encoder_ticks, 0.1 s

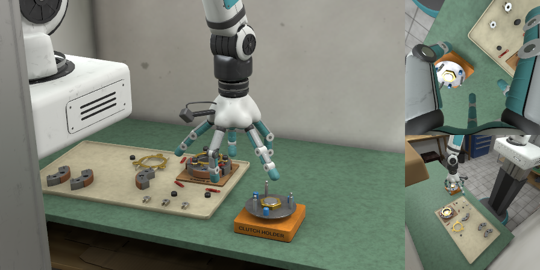R joints 8 49 109 -1 22 -4, 537 -65 112, 0 0 -100, 100 -6 0, 119, tips 0 -70 147, 112 -36 129, 39 54 147, -39 54 147, -113 -36 129. Torso joints 858. Base. Camera -559 -677 667, 79 49 -37, 52 -85 -2
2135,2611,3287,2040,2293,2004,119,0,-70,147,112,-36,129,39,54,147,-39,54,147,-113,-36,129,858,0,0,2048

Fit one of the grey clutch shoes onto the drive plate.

2065,2604,3309,2057,2281,2185,102,0,-63,147,113,-36,129,33,45,147,-32,45,147,-112,-36,130,858,0,0,2048
